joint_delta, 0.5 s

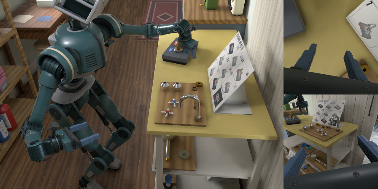R joints -14 34 51 105 124 -93 105, 333 -399 183, 52 85 -7, 84 -50 23, 110. L joints 51 57 -34 100 -129 111 78, 487 426 134, 18 29 -94, 85 -53 0, 60. Torso joints 338. Base. Camera 899 -1010 952, -37 71 -60, 90 44 -5

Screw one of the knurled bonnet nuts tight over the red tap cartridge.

L664334298238605431655500
